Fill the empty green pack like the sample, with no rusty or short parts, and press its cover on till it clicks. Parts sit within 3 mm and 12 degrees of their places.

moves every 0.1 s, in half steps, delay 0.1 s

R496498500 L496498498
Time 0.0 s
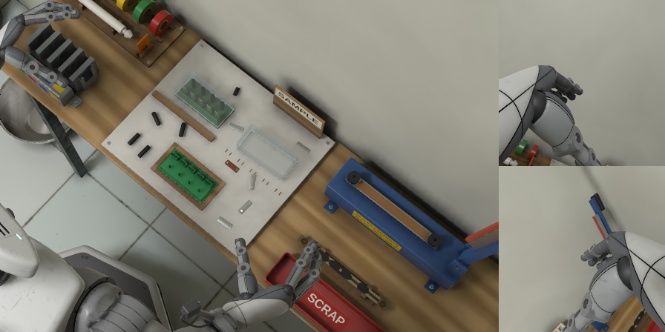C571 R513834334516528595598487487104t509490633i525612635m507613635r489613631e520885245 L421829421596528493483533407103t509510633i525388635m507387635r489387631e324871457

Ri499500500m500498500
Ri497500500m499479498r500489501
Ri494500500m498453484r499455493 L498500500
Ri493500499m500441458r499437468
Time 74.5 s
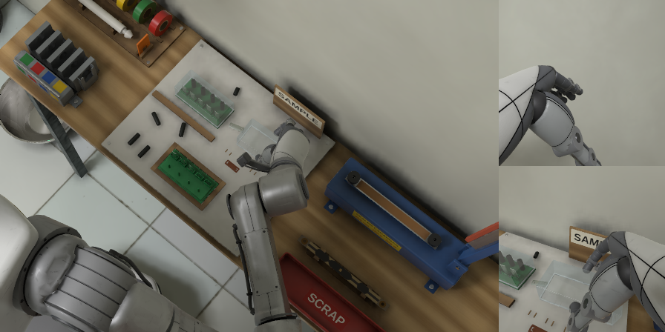C571 R511897401462588528559500581032t514517626i516583626m507548570r489546562e513849278 L421739421596528493483533407103t509510633i525388635m507387635r489387631e324781457

R479498457500526500500
R472500446502544498500
R471502442500560498500t500505499
R471504442500568498500
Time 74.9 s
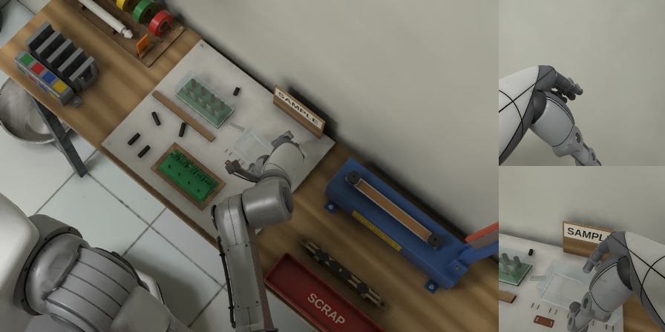C571 R508897393470588536577500564033t514517626i516583626m507548570r489546562e493862269 L421739421596528493483533407103t509510633i525388635m507387635r489387631e324781457

R470504446500570498500t500505499e345574497
R470506448498572498500t499505499e347562512
R472510448498570498500t499505500e354550524
R474510450498566498500t499505500e363538532
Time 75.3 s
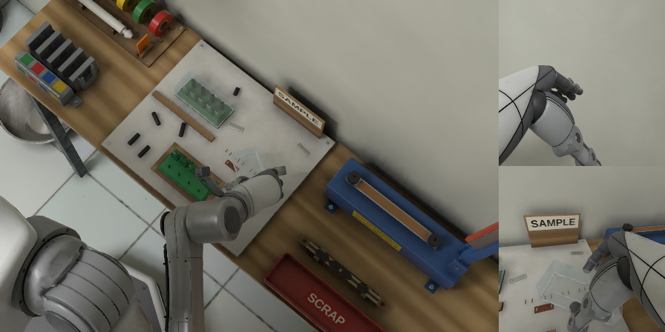C571 R503898382492588546598499518032t514517625i516583626m507548570r489546562e461875269 L421739422596528493483533407103t509510633i525388635m507387635r489387631e324781457

R473512454498562498500t499505500e400522528
R475514459498554498500t499505499e453508518
R480514463500544500500t499505499e489504509
R488518470500528500500t499505499e494502501
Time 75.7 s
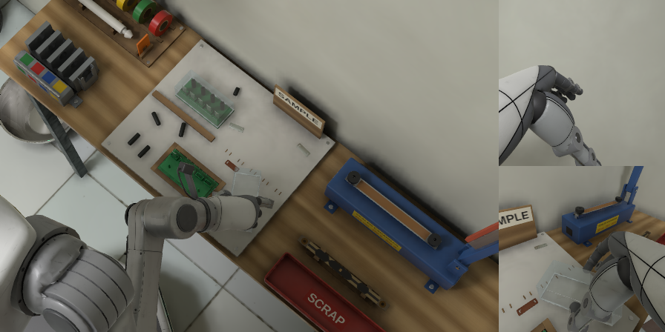C571 R499901372513589545597498476032t514517626i516583626m507548570r489546562e448877272 L421739422596528493483533407103t509510633i525388635m507387635r489387631e324781457

R492518479500516500500t499505499e488500499
R495514487t499505499
R497508494498502500500t499505499
R498504498t499505500
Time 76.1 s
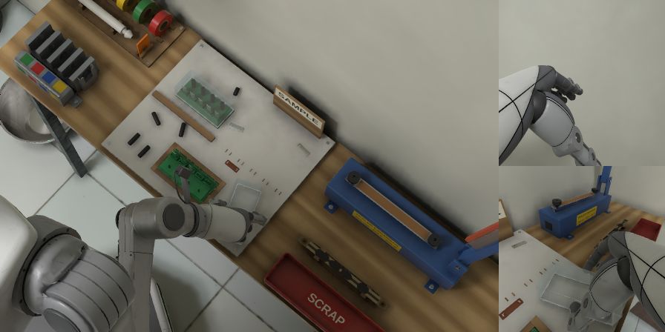C571 R497905369518588543594498466032t514517625i516583626m507548570r489546562e446877272 L421739422596528493483533407103t509510633i525388635m507387635r489387631e324781457

R500502500500500500500t499504500i501497499
Rt500501500i500499500
Rt500499500i500500501
Rt500499501i500500501
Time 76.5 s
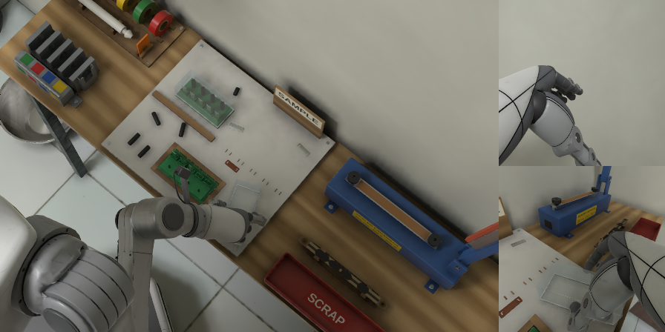C571 R497905369518589543594498465033t514517626i516584626m507548570r489546562e446877272 L421739422596528493483533407103t509510633i525388635m507387635r489387631e324781457

Rt500499502i500501502
Rt500500501
R498500498t499497504i500503504
Rt499496504i500503504
hold
R500500498
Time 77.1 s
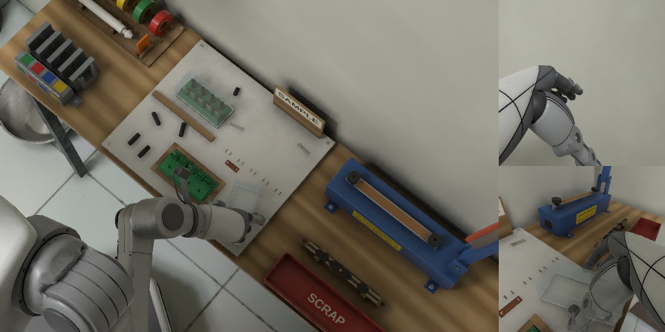C571 R497905369518589543594498465040t513512630i516588631m507548570r489546562e446877272 L421739422596528493483533407103t509510633i525388635m507387635r489387631e324781457

hold
hold
hold
hold
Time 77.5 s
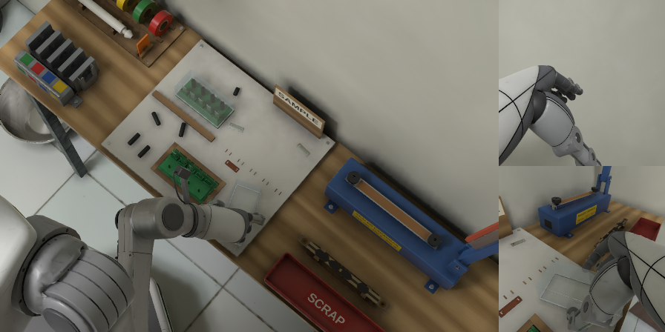C571 R497905369518589543594498465041t512511631i516588632m507548570r489546561e446877272 L421739422596528493483533407103t509510633i525388635m507387635r489387631e324781457

hold
R500500498
R500500496
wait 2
R500500498
hold
R502498498
R502494498
R502486498
R500480498i500501500m500500502r500499502
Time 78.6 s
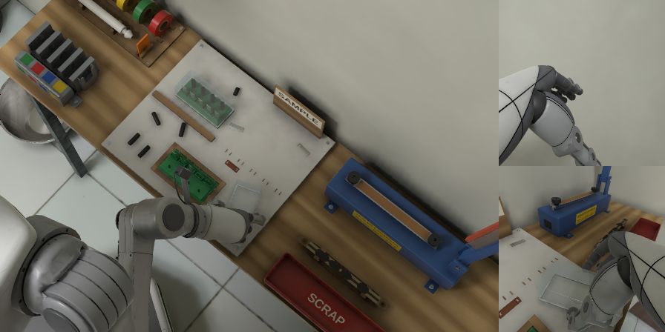C571 R498905369518589543594498465041t512511631i516588632m507548570r489546561e446877272 L421739422596528493483533407103t509510633i525388635m507387635r489387631e324781457

R500474498t500500499m500499506r500499505
R500470498i500502500m500500506r500499506
R506464503500498500500t501503496i500498496m499499508r500499508e516504514
R517462510500496500500t501506493i500494493e530506520
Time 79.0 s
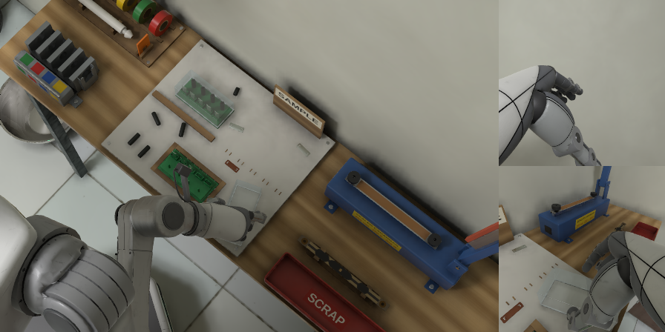C571 R498899369517589543594498466041t513512630i516590632m507548576r489544567e447878273 L421739422596528493483533407103t509510633i525388635m507387635r489387631e324781457

R538466521500486500500t502509493i501491493
R558478533498468500500t502510495i501491496m500500501
R567488542498454502500t501508498i501490498
R569496545498448502500i501490499e619468484
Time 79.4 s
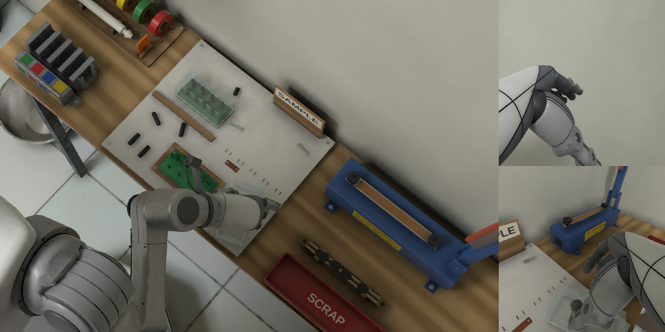C571 R507893375510589544598498482024t515522623i517579624m506547580r489544571e462877275 L421739422596528493483533407103t509510633i525388635m507387635r489387631e324781457

R567502542498446500500t501503500i501495500e623456481
R565508542498446500500t501503500i501495500e619450484
R565510546500446500500t501505500e614444492
R563514548500446502500i500497500
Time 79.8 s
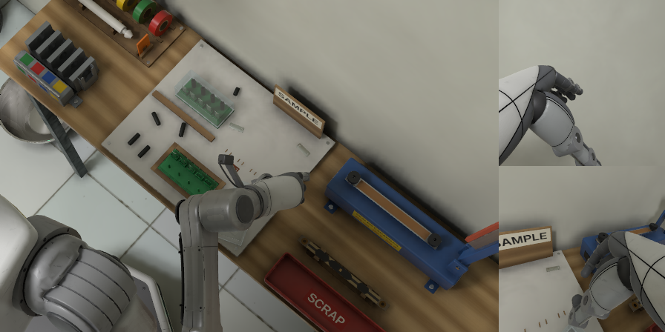C571 R520895385492590542598499522016t516526622i518571624m506547580r489544571e488866272 L421739421596528493483533407103t509510633i525388635m507387635r489387631e324781457

R563516548500448502500t501505500
R559522545500454500500t500502499i500498499
R547524540500466500500t500504499i500494498m500500497r500500497
R532526532500480500500t500501500i500499500m500500501r500499500
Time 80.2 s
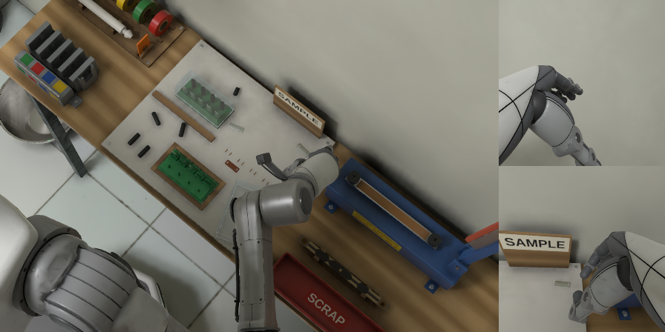C571 R533899395477591535584500555010t517531622i518569623m506547580r489544571e507854276 L421739422596528493483533407103t509510633i525388635m507387635r489387631e324781457

R516520520502490500500t500503500i500498500m500501500r500500499
R505510507t500500501i500502501m500501502r500500502
hold
Rm500500501r500500501
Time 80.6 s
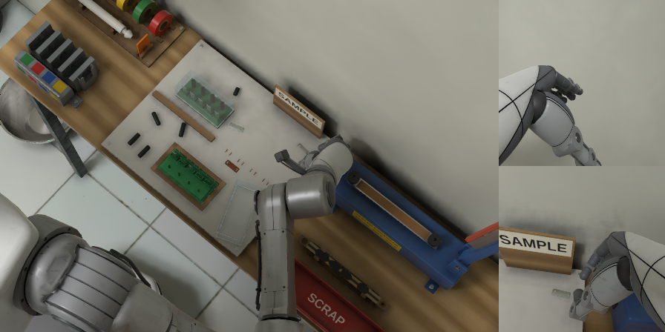C571 R536903399474590534580500560008t517533622i518568623m507547579r489543571e509854279 L421739421596528493483533407103t509510633i525388635m507387635r489387631e324781457

hold
R498498500
hold
R496496500
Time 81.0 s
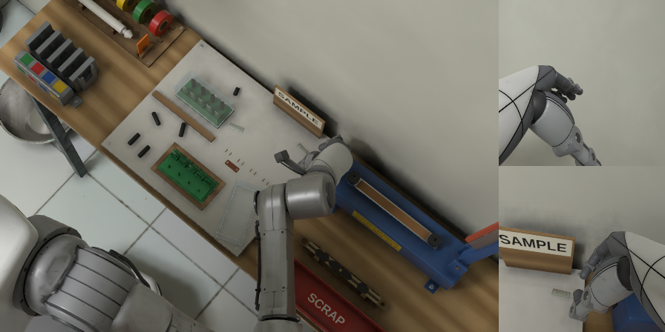C571 R536903399474590534580500560009t517533622i518569624m507547580r489543572e509854279 L421739421596528493483533407103t509510633i525388635m507387635r489387631e324781457

R496496500
hold
hold
hold
R491514507
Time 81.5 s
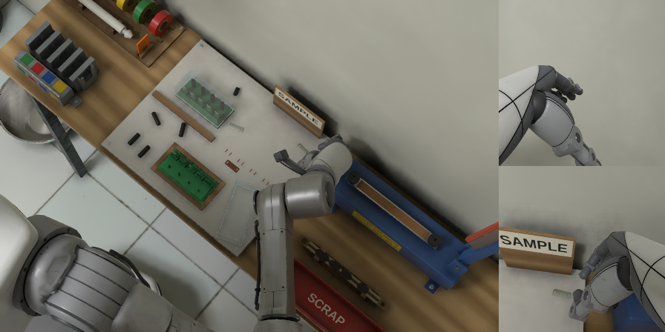C571 R536903399474590534580500560009t517533622i518569624m507547580r489543572e509854279 L421739421596528493483533407103t509510633i525388635m507387635r489387631e324781457

R484530514498502500500
R484536516
R486534512500502498500
R489526507500502498500
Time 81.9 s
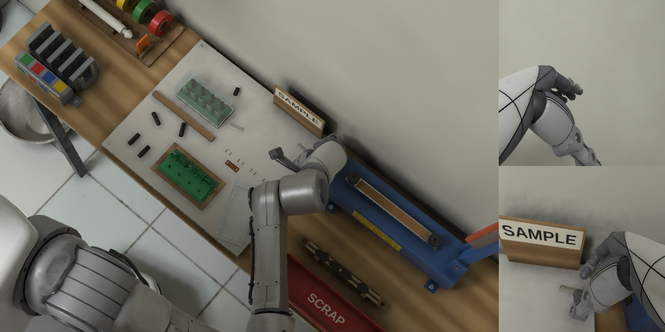C571 R533910402475591534581500559009t517533622i518569624m507547580r489543572e505859283 L421739422596528493483533407103t509510633i525388635m507387635r489387631e324781457

R494518501
hold
R498502498
Rt500502500i500498500
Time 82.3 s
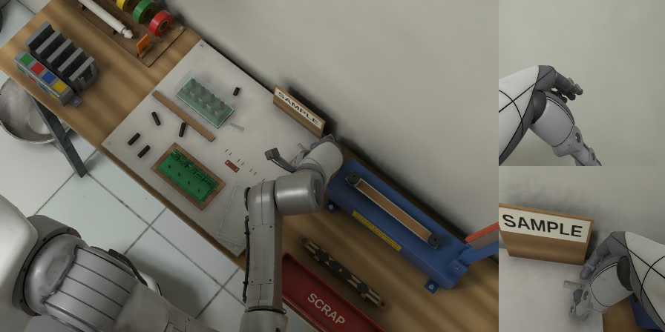C571 R533912403476591534581500559008t517533622i518569624m507547580r489543572e503860284 L421739421596528493483533407103t509510633i525388635m507387635r489387631e324781457

Rt501505500i500495500
hold
Rt501505500i500495500
Rt501504500i501495500
Rt501504500
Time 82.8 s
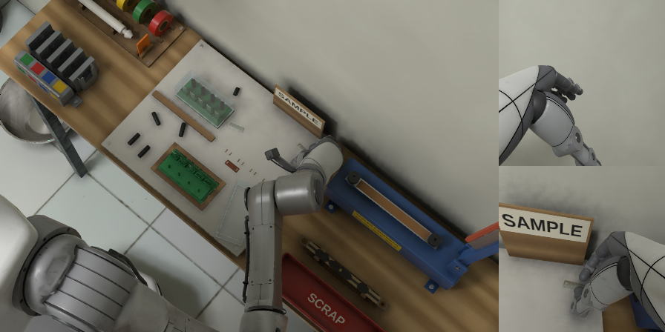C571 R533912403476591534581500559001t518538622i519563623m507547580r489543572e503860284 L421739422596528493483533407103t509510633i525388635m507387635r489387631e324781457

Rt500504500i500496500
Rt500501500i499500500
Rt500503499i500497498m500500499r500500498
Rt500504498i501495497m500500496r500500497
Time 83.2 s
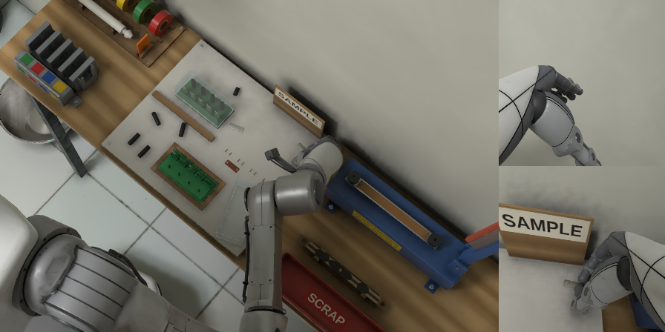C571 R533912403476591534581500559000t518540622i519562624m507547580r489543571e503860284 L421739421596528493483533407103t509510633i525388635m507387635r489387631e324781457

Rt500505498r500500497
R498498498t500505498i501495498m500500497r500500497
R498494498m500500497r500500497
R498486500t500504499m500500497r500500497e512492501
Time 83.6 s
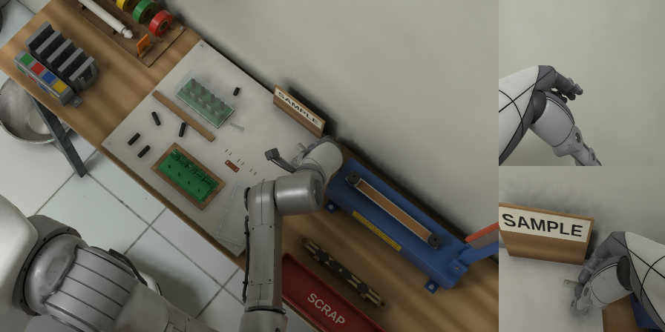C571 R533912402476591534581500559000t518540622i519562623m507547576r489543568e503860284 L421739422596528493483533407103t509510633i525388635m507387635r489387631e324781457

R500480500t500503499i500497499m500500497r500501497
R500476498
R498476498t500503499
R498478500t500503499
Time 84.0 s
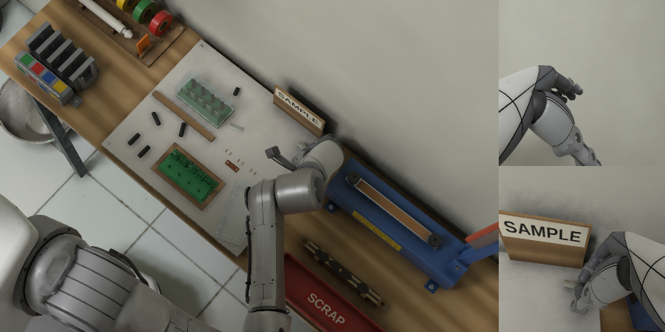C571 R533909403476591534581500559000t518540622i519562624m507547573r489544564e506858283 L421739421596528493483533407103t509510633i525388635m507387635r489387631e324781457

R498482500
R498488500
hold
hold
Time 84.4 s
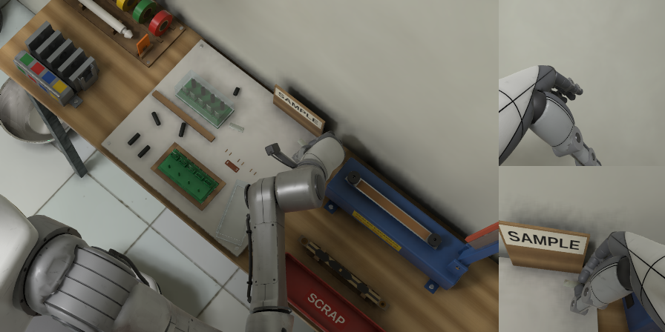C571 R533906403476591534581500559000t518540622i519562624m507547573r489544564e507858283 L421739421596528493483533407103t509510633i525388635m507387635r489387631e324781457

R481482494500498496500
R461468489501492490500
R443468485501480474500
R434474482501468458500
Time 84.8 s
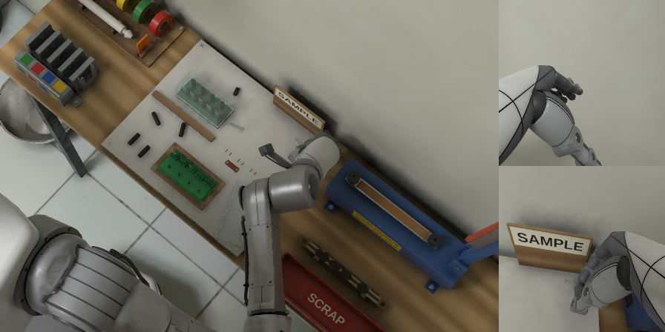C571 R528902401480592533578495562000t518540622i519562624m507547573r489544564e505858279 L421739422596528493483533407103t509510633i525388635m507387635r489387631e324781457

R433480484500462450500
R435486484500460448500t500503499i501496498r500500501
R437490484502458448500t500504499i501495498r500501500
R439492485502458448500t500505499m500501499r500501499e488496470
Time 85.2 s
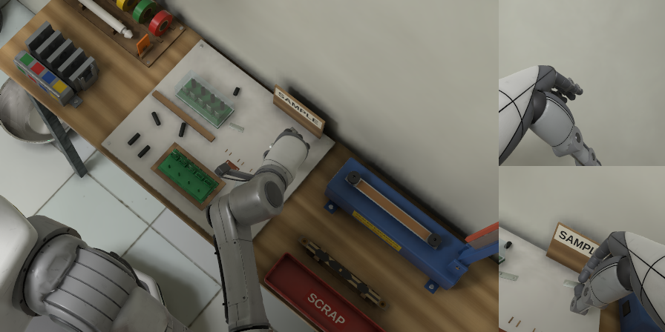C571 R515898398506595531551470581000t518540622i519561624m507547573r489545565e500859272 L421739421596528493483533407103t509510633i525388635m507387635r489387631e324781457

R442494483502458448500t500505498m500501498e491494473
R442494483502458448500t500506498i501495498r500500498e489494472
R442496483502460448500t500505498m500500498
R444498483502460450500t500505498
